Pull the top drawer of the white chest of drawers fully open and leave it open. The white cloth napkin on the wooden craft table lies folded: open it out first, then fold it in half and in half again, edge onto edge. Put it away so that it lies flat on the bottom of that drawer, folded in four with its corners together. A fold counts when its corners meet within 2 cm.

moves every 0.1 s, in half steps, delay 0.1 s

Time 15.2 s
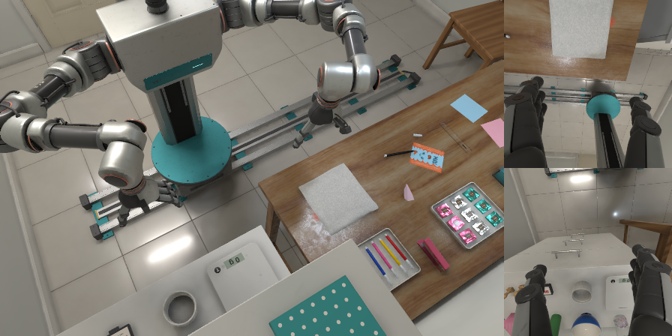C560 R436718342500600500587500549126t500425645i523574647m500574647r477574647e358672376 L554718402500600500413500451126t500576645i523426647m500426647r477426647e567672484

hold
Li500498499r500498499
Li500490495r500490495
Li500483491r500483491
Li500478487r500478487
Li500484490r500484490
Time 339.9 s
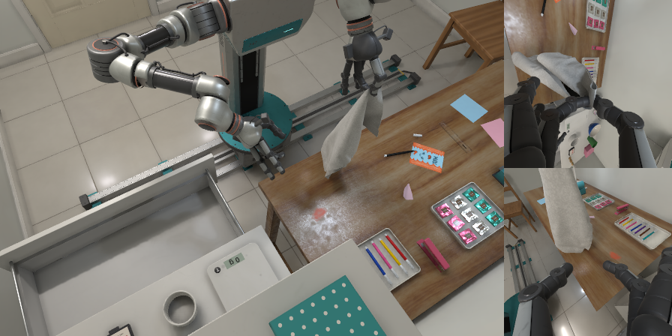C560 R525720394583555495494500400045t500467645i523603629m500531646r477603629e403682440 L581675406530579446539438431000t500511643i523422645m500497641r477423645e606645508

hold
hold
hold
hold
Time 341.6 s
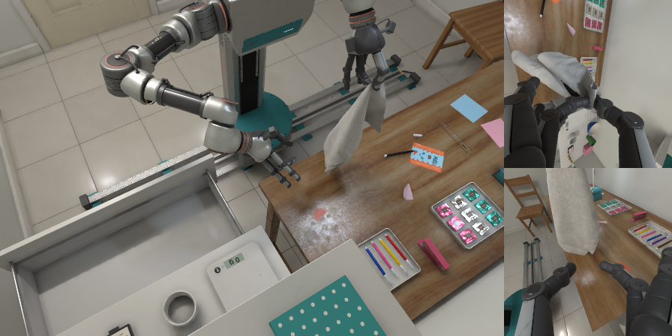C560 R534727392587548514514503401032t500474645i523603629m500524646r477603629e414688431 L581669406530579446539438431000t500511643i523422645m500497641r477423645e604643508

R541534485505470487500t500498501i500500499m500505502r500500499e565564461 L500474500
R543536486505472487500i500501499m500504501e571566464 L500476500
R542534488504472484500i500502498r500503497e574562467 L500476500
R542532488503472486500r500502498e583560473 L502478500
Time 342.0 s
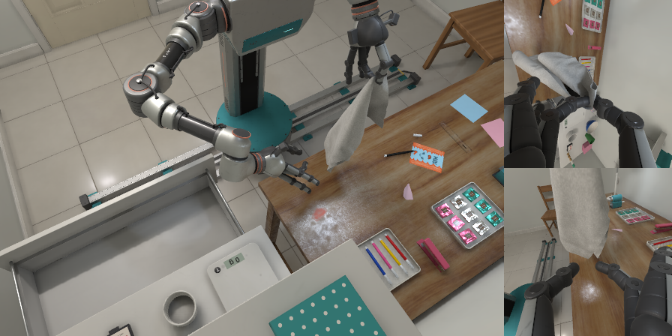C560 R543734389586538535536504407027t500477644i523599633m500521646r477599632e428701423 L581663406530579446538438431000t500511643i523422645m500497641r477423645e601642508

R542532488505474487500t500499500i500504496e592562477 L500480500
R538532487505476489500i500504496e595556484 L500482500
R534528488505478489500i500504496e595548491 L500482500
R531524491502480490500r500502498e591538498 L500484500
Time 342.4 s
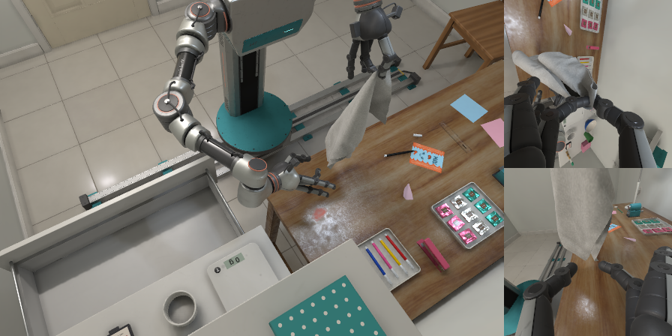C560 R552741387580528553555502416032t500475645i523599633m500524646r477598633e448714418 L581658406530579446539438431000t500511643i523422645m500497641r477423645e598642507

R527520492502484492500e584528502 L500486500
R520516493501488494500r500505496e576516502 L500488500
R516514496501490496500e567510504 L500490500
R509506498500494498500i500504496e540504504 L498494500
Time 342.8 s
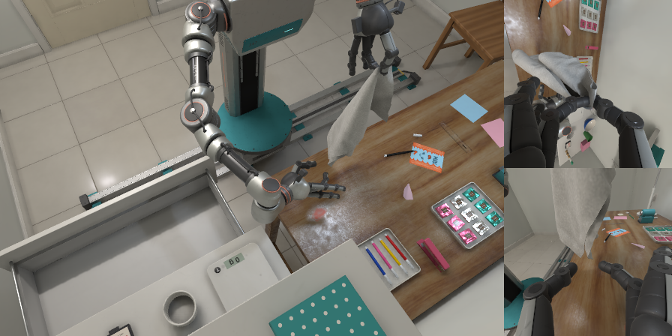C560 R557745386574522564565500424032t500474645i523598633m500524646r477597634e467721418 L581655406530579446539438431000t500511643i523422645m500497641r477423645e596641507

Re512500501
Rr500502498
hold
Ri500506494
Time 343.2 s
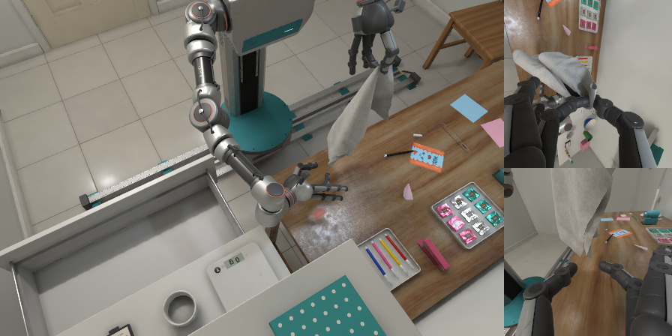C560 R558746385572521566567500426032t500474645i523598633m500524646r477601630e472721419 L581655406530579446538438431000t500511643i523422645m500497641r477423645e596641507

Rr500503497
Rr500503497
R500498500i500504496
hold
hold
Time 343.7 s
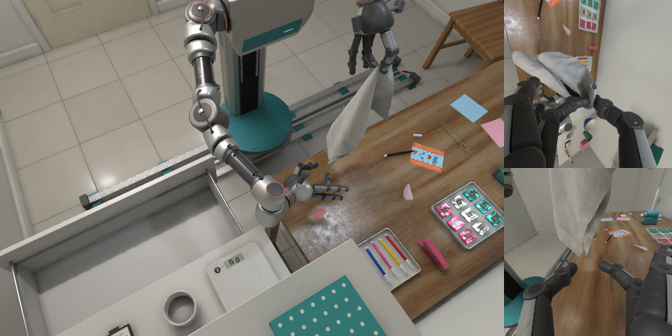C560 R559746385572521566567500426032t500474645i523599632m500524646r477600631e472721419 L581655406530579446539438431000t500511643i523422645m500497641r477423645e596641507

hold
hold
R505502505496498493500t500503500i500504496m500497500r500502498
R510504511491498487500t500509497i500503497m500487496r500501499e493522502
R512504511489498485500t500502500i500504496m500499500r500502498
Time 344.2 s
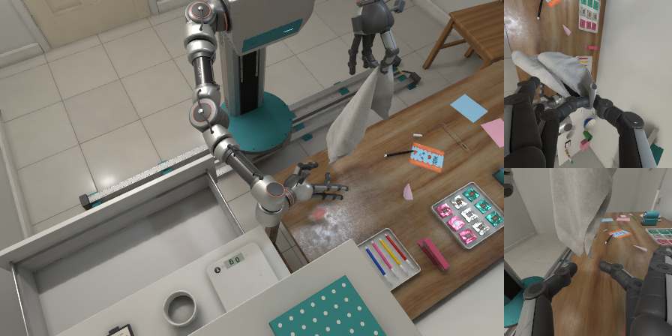C560 R559746386572520566568497426031t500475645i523598633m500524646r477600631e472721419 L581655406530579446539438431000t500511643i523422645m500497641r477423645e596641507

R510504511487496485500t500508498i500504497m500489497r500502498
R512504511487496485500t500498501i500505496m500504502r500504496
R513504514488496483500i500503497
R513504514488496483500i500502498r500503498
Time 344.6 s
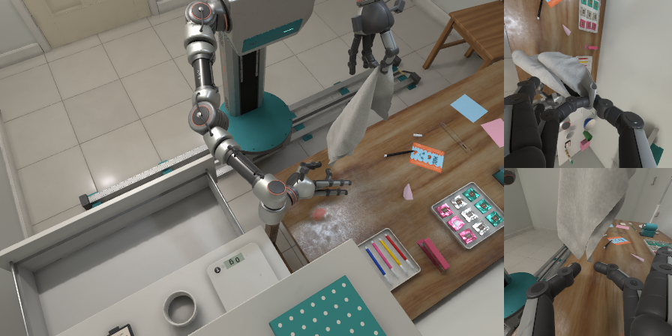C560 R561747388573518566568483429017t500481644i523600631m500515645r477599632e471725420 L581655406530579446539438432000t500511643i523422645m500497641r477423645e596641507

R515506514489496485500i500502498
R520506517491498487500r500504496
R523504522492498490500r500502498
R521504522
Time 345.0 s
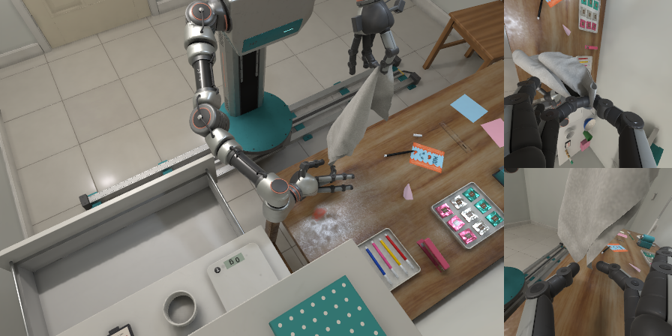C560 R565748392573515566567469433025t500478645i523600631m500520646r477601630e471729421 L581655406530579446539438431000t500511643i523422645m500497641r477423645e596641507

R518504517i500503497
R510502509
R503500503
hold
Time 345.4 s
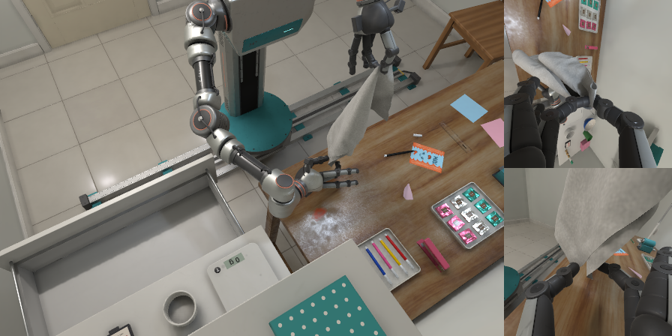C560 R569748395573514567567467434025t500478645i523601631m500520646r477603629e471731421 L581655406530579446539438431000t500511643i523422645m500497641r477423645e596641507

hold
Rt500504500i500502498m500495500
hold
Rt500504500
Rt500504500m500495500
Rt500504500m500495500
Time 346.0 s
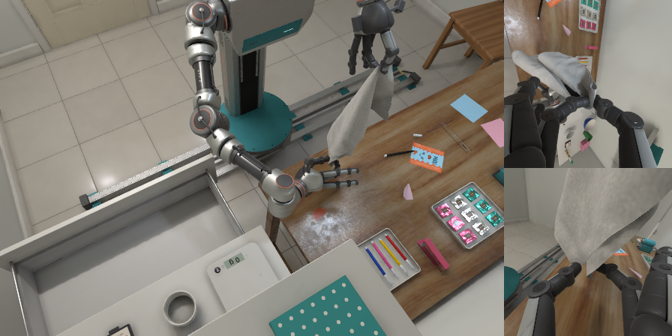C560 R569748395573514567567467434017t500481645i523600632m500516646r477603629e471731421 L581655406530579446539438431000t500511643i523422645m500497641r477423645e596641507

Rt500504500m500495500
Rt500504500m500495500
Rt500504500m500495500
Rt500504500m500495500
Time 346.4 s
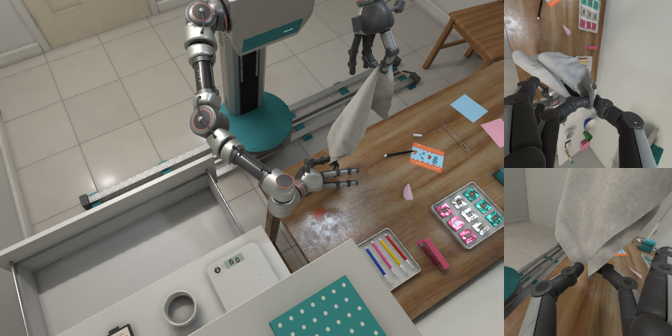C560 R569748395573514567567467434007t500485645i523600632m500511647r477603629e471731421 L581655406530579446539438431000t500511643i523422645m500497641r477423645e596641507

Rt500504500m500495500
Rt500504500m500495500
Rt500504500m500495500
Rt500504500m500494500
Rt500505500
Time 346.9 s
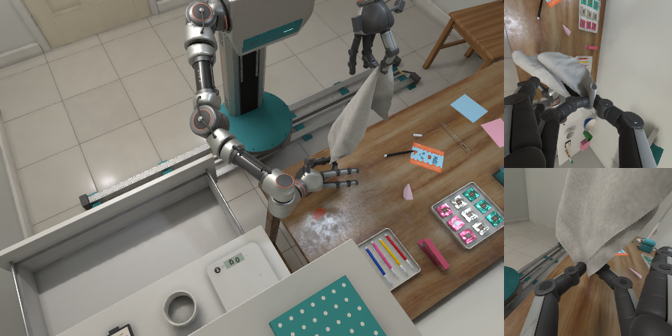C560 R569748395573514567567467434000t500489645i523600632m500506648r477603629e471731421 L581655406530579446539438431000t500511643i523422645m500497641r477423645e596641507

Rt500506500
Rt500509496m500486493r500499501
Rt500524487i500500499m500465477r500495504
Rt500535476i500497502m500451457r500494505
Rt500538473i500494504m500448451r500494505
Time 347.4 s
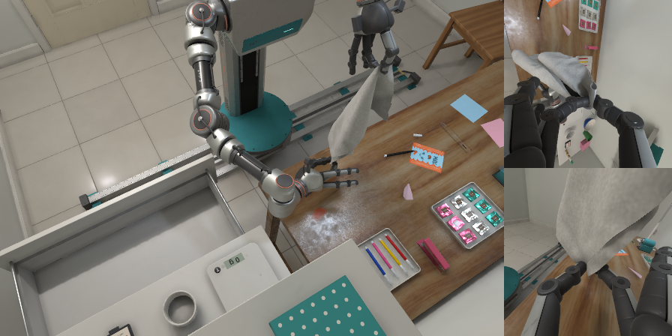C560 R569748395573514567567467434000t500490646i523599632m500505648r477602630e471731421 L581655406530579446539438431000t500511643i523422645m500497641r477423645e596641507

Ri500495504r500494505
Ri500497502r500494505
Ri500499501r500493505
Rr500493504
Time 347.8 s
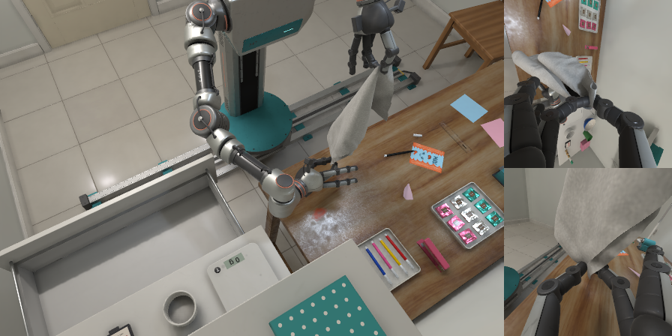C560 R569748395573514567567467434000t500490646i523590639m500505648r477594636e471731421 L581655406530579446539438431000t500511643i523422645m500497641r477423645e596641507

Ri500498501r500494504
Ri500499501r500494504
Ri500499501r500493504
Ri500498501r500496502
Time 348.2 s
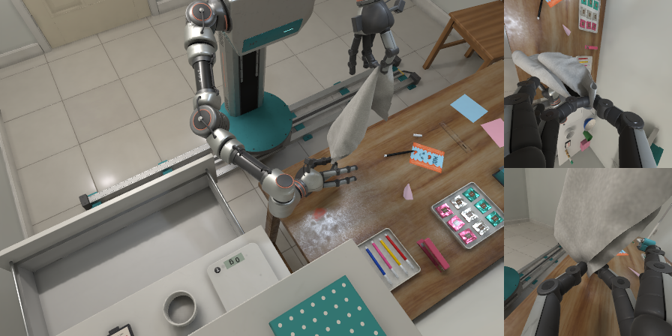C560 R569748395573514567567467434000t500491646i523589640m500505648r477587641e471731421 L581655406530579446539438431000t500511643i523422645m500497641r477423645e596641507

Ri500499500r500499500
Rr500499500
Rr500497501
Rt500536474r500496502
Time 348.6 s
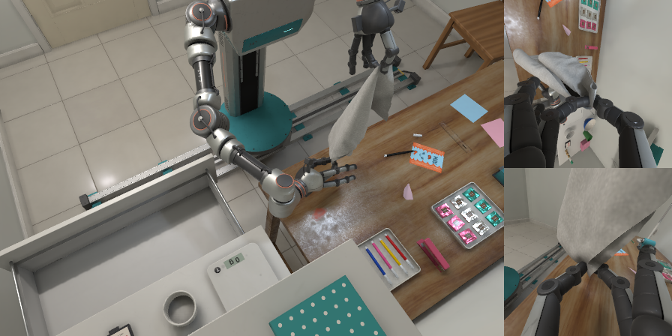C560 R569748395573514567567467434000t500491645i523584643m500505648r477583643e471731421 L581655406530579446539438431000t500511643i523422645m500497641r477423645e596641507

Rr500496502
hold
hold
hold
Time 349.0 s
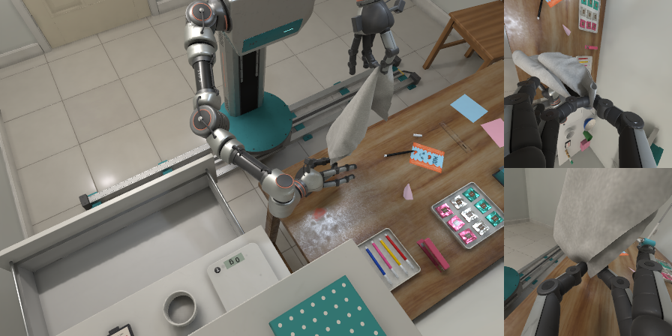C560 R569748395573514567567467434000t500491645i523583643m500504648r477579645e471731421 L581655406530579446539438431000t500511643i523422645m500497641r477423645e596641507

hold
hold
hold
R487492493 L505502505
R475484486500502500500 L508508508
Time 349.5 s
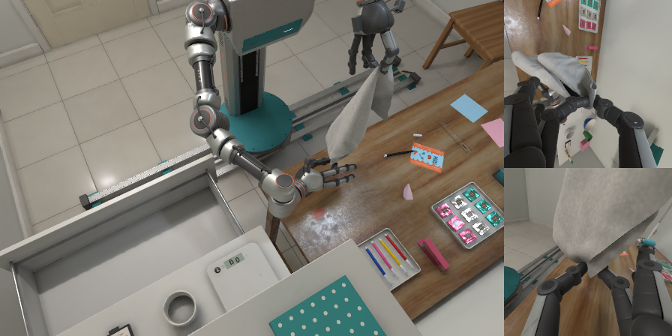C560 R569748395573514567567467434000t500491645i523583643m500504648r477578645e471731421 L581655406530579446539438431000t500511643i523422645m500497641r477423645e596641507

R463472485497506503500 L512512511
R457464489496512509500e421478493 L514514512
R460460494492518515500 L515516514502500500500
R466462498492520517500 L518520517
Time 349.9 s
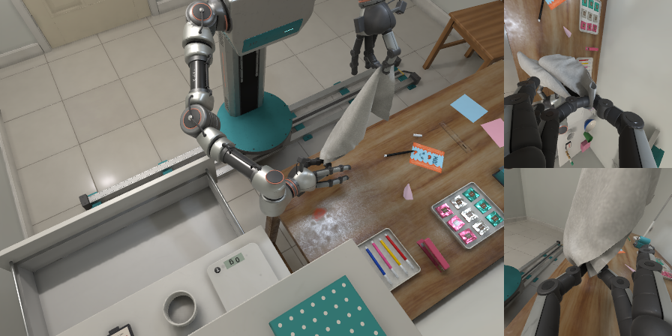C560 R562743392576518563565467431000t500491645i523583643m500504648r477578645e461728420 L583657408530578446538438432000t500511643i523422645m500497641r477423645e601641509

R471462501492522517500 L522524518502500500500
R472464503492522517500 L524526518
R472466503492520517500 L522524518503500503500
R472464503492520517500 L519524515
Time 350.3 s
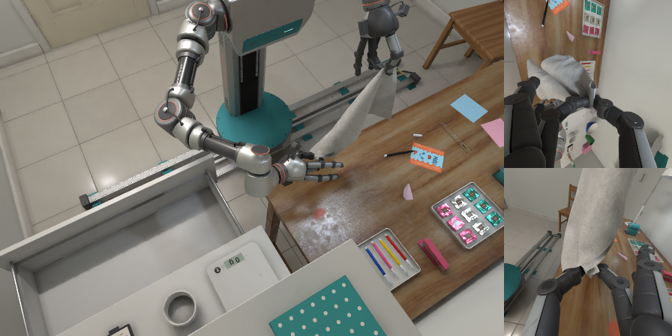C560 R555735392582532548557470423000t500491645i523583643m500504648r477578645e443721420 L588662412530579447539439431000t500511643i523422645m500497641r477423645e609641513

R474464504492522517500 L517524515504500501500
R474464504492522517500 L517522515504500501500
R477466502492520515500 L516518512
R479470503494518515500 L516516512502500500500
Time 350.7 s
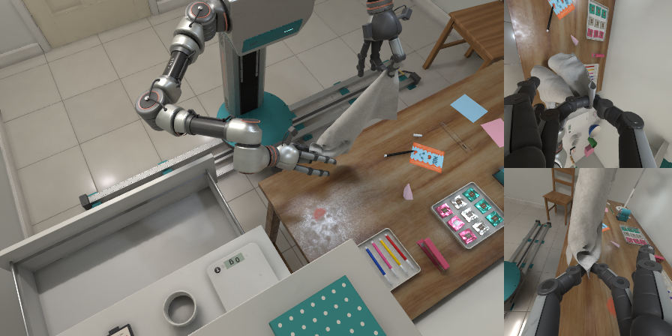C560 R549727392583545532547472417000t500491645i523583643m500504648r477578645e431713422 L591667416529581448539441430000t500511643i523422645m500497641r477423645e615642515

R481474502495516513500 L512516509502500500500
R484476500495514511500e476468506 L510514509502500500500
R485480501496512509500 L509512506502500500500
R489484501496508507500 L509508506
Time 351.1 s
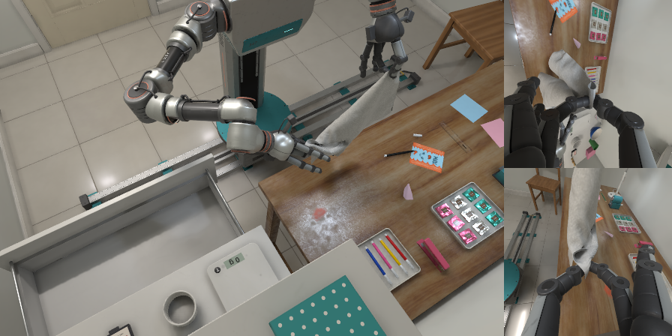C560 R545722392582554520539472412000t500491645i523583643m500504648r477578645e425706424 L594671418528581449540442429000t500511643i523422645m500497641r477423645e619643517

R494492501497504503500 L505504503
hold
hold
hold
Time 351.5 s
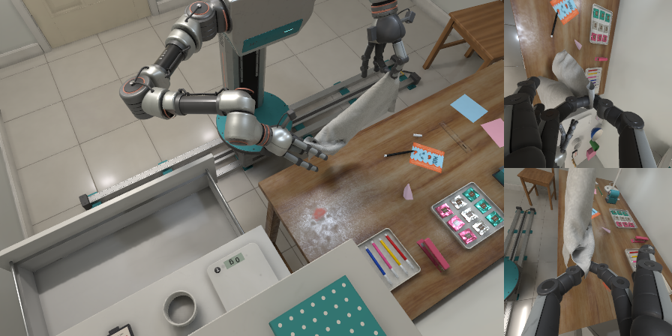C560 R543719393581557515537472411000t500491645i523583643m500504648r477578645e423704425 L595672419528582450540442429000t500511643i523422645m500497641r477423645e620643518

hold
hold
hold
hold
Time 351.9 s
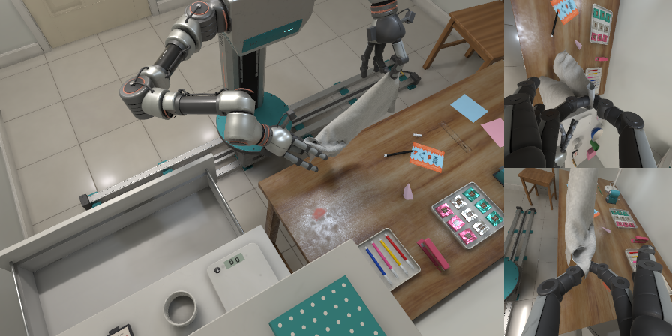C560 R543720393581557515537472411000t500491645i523583643m500504648r477578645e423704425 L595672419528582450540442429000t500511643i523422645m500497641r477423645e620643518

hold
hold
hold
hold
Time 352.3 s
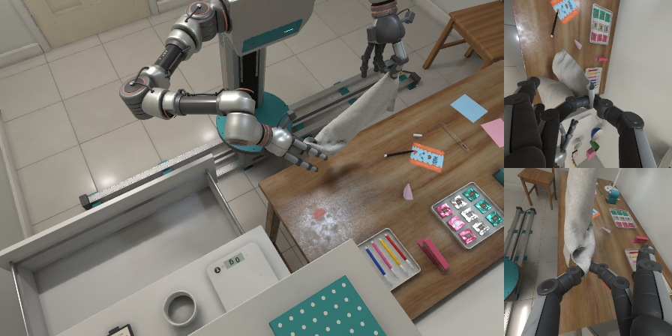C560 R543720392581557515537472411000t500491645i523583643m500504648r477578645e423704425 L595672419528582450540442429000t500511643i523422645m500497641r477423645e620643518

hold
hold
hold
hold
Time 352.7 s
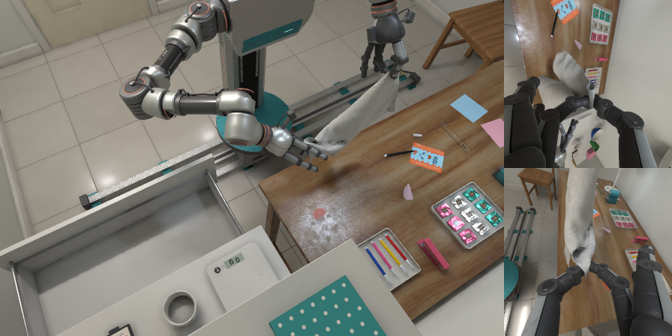C560 R543720392581557515537472411000t500491645i523583643m500504648r477578645e423704425 L595672419528582450540442429000t500511643i523422645m500497641r477423645e620643518

hold
hold
hold
hold
R500488502497502503500 L503510503500506500500
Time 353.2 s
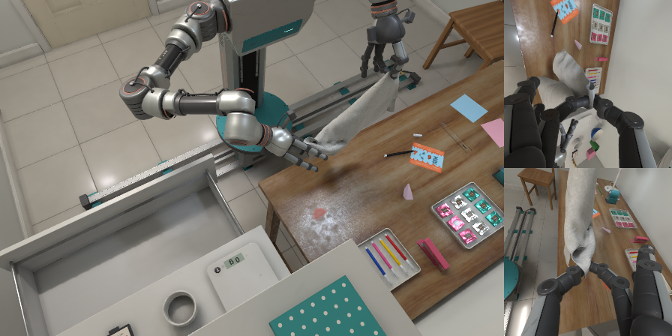C560 R543720392581557515537472411000t500491645i523583643m500504648r477578645e423704425 L595672419528582450540442429000t500511643i523422645m500497641r477423645e620643518

R500476502494504507500 L509522506500514498500
R501466504492506508500 L514532510499522496500
R501460504489508510500 L516540510499528496500
R499452504485508511500 L517546513499532494500
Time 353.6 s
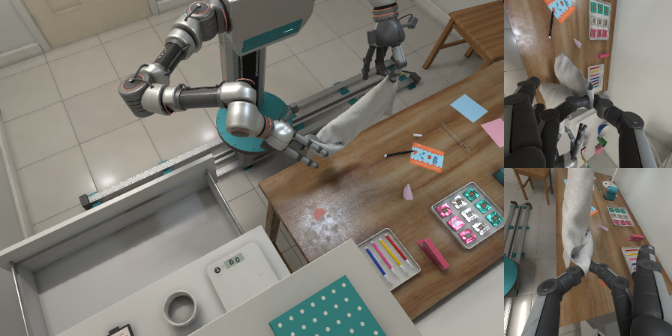C560 R543714393578561510535469412000t500491645i523583643m500504648r477578645e423701425 L597677420524581446529441425000t500511643i523422645m500497641r477423645e625646520

R499446506485510513500 L517548513499534494500
R499442506484510515500 L517550513499534494500
R501440506482510516500e516452500 L519550513499534494500e550532525
R502440507482510514500 L517550513499534494500
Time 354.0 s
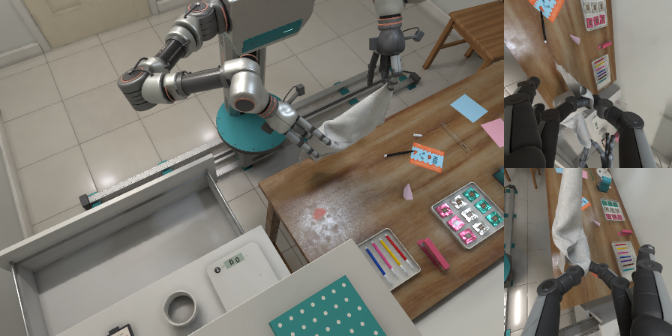C560 R543704394573568498533463413000t500491645i523583643m500505648r477578645e425693425 L600687422515580442509440420000t500511643i523422645m500497641r477423645e637653525

R504438509482512514500 L516552512499534494500
R507436512484512515500 L510552509499534494500
R513434514484510515500 L503552505499534494500
R518432517484510515500 L496554501498534493500
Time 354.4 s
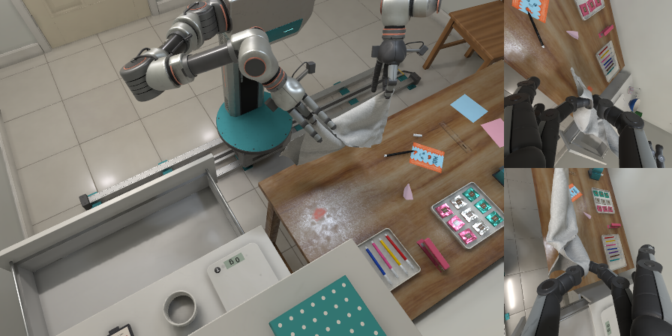C560 R544688396563575481530454416000t500491645i523583643m500504648r477578645e430683425 L603699425502579439483440422000t500511643i523422645m500497641r477423645e646661529

R522432520484510515500e546440505 L490554500498534493500
R526436521485508513500e545440509 L486554499499536494500
R526440521487508511500 L482554498499536494500
R526446519489508510500 L481554495499534494500
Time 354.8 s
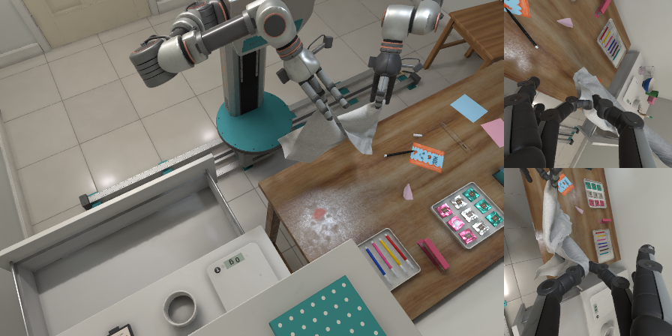C560 R548674400554578468529447420000t500491645i523583643m500505648r477578645e440671426 L600711425490579439459441430000t500511643i523422645m500497641r477423645e651671530

R524452518490506508500 L481552495499532494500
R521458515490506508500 L483548496499530494500
R519460515490506506500 L484542496498526493500
R517464513492504506500 L486536497499522496500
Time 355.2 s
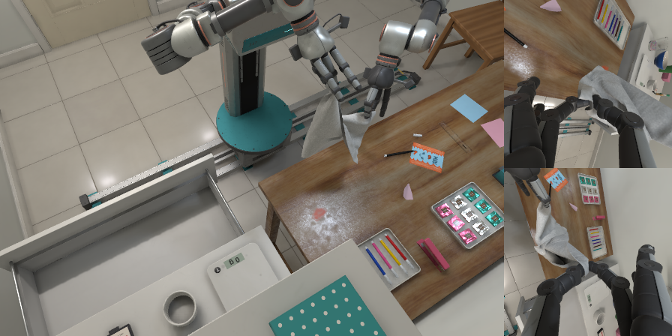C560 R553664403547578460528443423000t500491645i523583643m500505648r477578645e450661428 L596722424480579442441443442000t500511643i523422645m500497641r477423645e653679527

R514470510493504504500 L488532499499520498500e500518492
R512476509495502505500 L490526498499516498500e501512496
R508482508495502503500 L492518498499512498500e499514494
R505490505m500448450 L496510499
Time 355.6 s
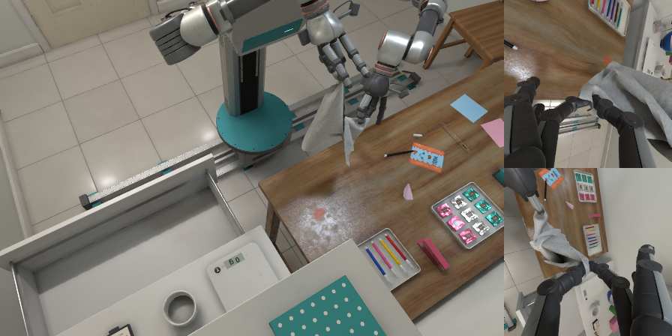C560 R556658406543578455529441425000t500492644i523583643m500506649r477578645e456656431 L594729423474579445432444452000t500512643i523422645m500497641r477423645e654684525

L498504500500502500500
hold
hold
hold
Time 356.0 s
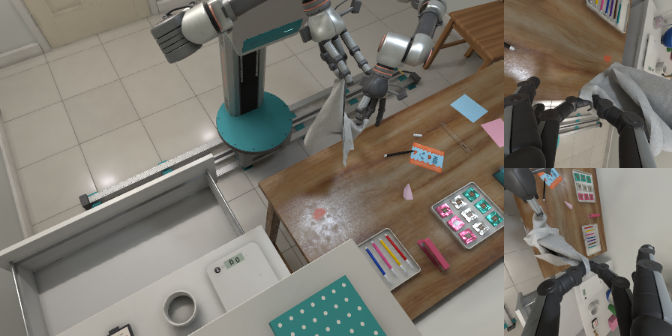C560 R557657406543578454529440425000t500492644i523583643m500506649r477578645e457655431 L593730423473579445431444453000t500512643i523422645m500497641r477423645e654685525

hold
hold
hold
hold
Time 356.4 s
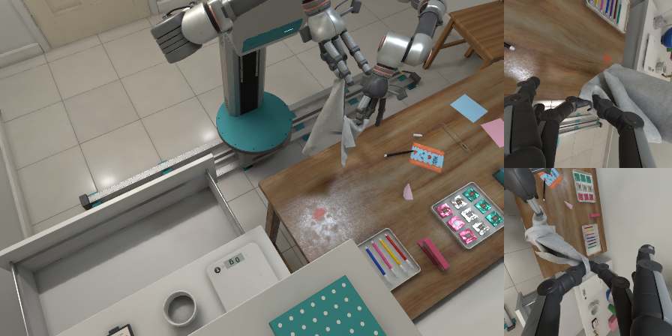C560 R557657406543578454529440425000t500492644i523583643m500506649r477578645e457655431 L593730423473579445431444453000t500512643i523422645m500497641r477423645e654685525

hold
hold
hold
hold
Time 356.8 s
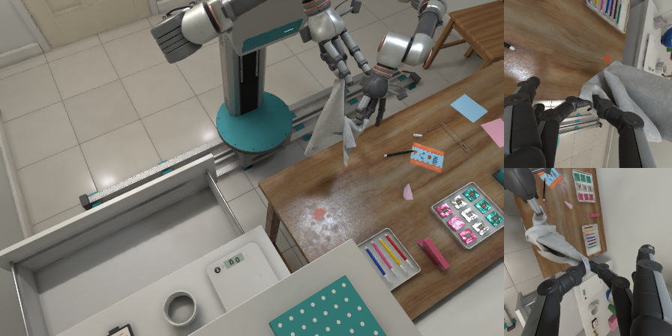C560 R557657406543578454529440425000t500492644i523583643m500506649r477578645e457655431 L593730423473579445431444453000t500512643i523422645m500497641r477423645e654685525

hold
Lt500473483i500498499m500533476r500497499
Lt500488493i500489494m500514492r500489494
Lt500507501i500483490m500489504r500484491
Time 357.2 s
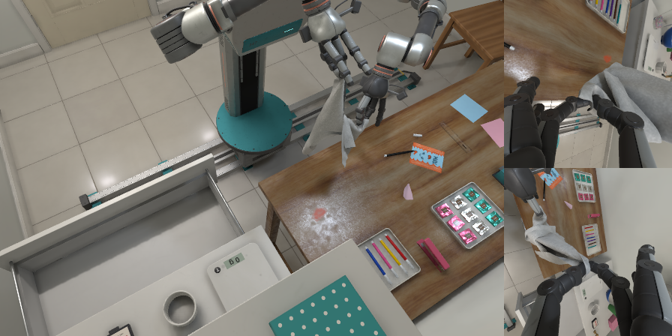C560 R557657406543578454529440425000t500492644i523583643m500506649r477578645e457655431 L593730423473579445431444453000t500512643i523421644m500497641r477421645e654685525

Lt500514502i500481488m500479506r500482489
Lt500515502i500484489m500475506r500483488
Lt500511502m500483503
Lt500505501i500495496m500494501
